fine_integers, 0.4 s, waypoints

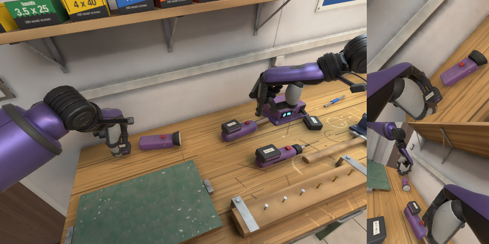R 695 -256 145, 16 26 -95, 73 62 29, 0, tips 37 77 141, 31 80 217, 11 76 130, -18 70 116, -39 67 105. L 804 336 76, 2 9 -100, -99 16 0, 46, tips 27 -45 218, 42 -117 219, 11 -117 219, -18 -75 98, -39 -73 89. Camera 238 178 585, 75 -18 -63, -30 -95 -10
69484,-25565,14460,12608,27916,4746,0,3702,7651,14059,3064,8046,21677,1051,7618,13019,-1767,7019,11555,-3866,6744,10451,80449,33607,7551,-19901,23367,893,4563,2661,-4476,21759,4168,-11654,21912,1052,-11664,21942,-1777,-7469,9807,-3885,-7332,8902

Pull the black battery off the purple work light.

67760,-35660,15149,10781,29366,2986,48,3711,7720,14014,2978,8360,21755,1049,7620,13012,-1770,7021,11546,-3863,6745,10443,79904,35142,5701,-20091,23243,899,3099,2948,-7844,20795,3960,-10029,21459,1022,-10115,21339,-1815,-7525,9772,-3811,-7327,8908
